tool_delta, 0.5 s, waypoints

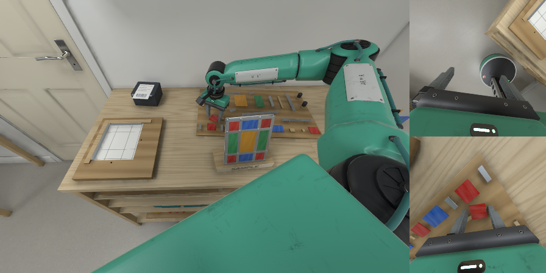R 45 513 520, 0 100 0, -85 0 52, 51. L -509 275 27, 0 100 0, 88 0 47, 110. Base. Head -28 52. Camera 549, 0 79 62, 100 0 0

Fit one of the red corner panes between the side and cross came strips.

R500500506500500500500 L500500500500500500500
